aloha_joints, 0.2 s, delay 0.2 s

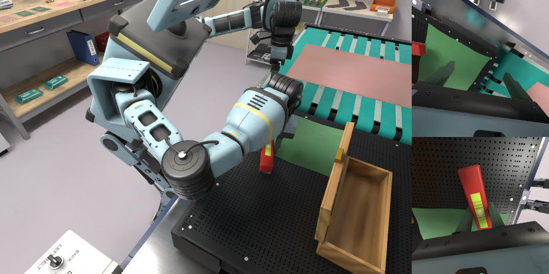R joints 121 47 -78 108 95 -102 -30, 489 -226 61, -1 1 -100, -100 -2 1, 34. L joints 134 17 -77 93 -76 106 -100, 471 39 159, 0 0 -100, 0 100 0, 110. Torso joints 363. Base. Camera 427 -767 594, -18 70 -69, 97 25 1
[2.333, 0.299, -1.346, 1.627, -1.321, 1.846, -1.753, 1.00, 2.114, 0.825, -1.362, 1.886, 1.660, -1.774, -0.517, 0.31, 0.363, 0.000, 0.000, 0.000]

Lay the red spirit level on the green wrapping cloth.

[2.328, 0.301, -1.348, 1.630, -1.323, 1.842, -1.753, 1.00, 2.127, 0.508, -1.406, 1.553, 1.599, -1.743, -0.343, 0.00, 0.365, 0.000, 0.000, 0.000]
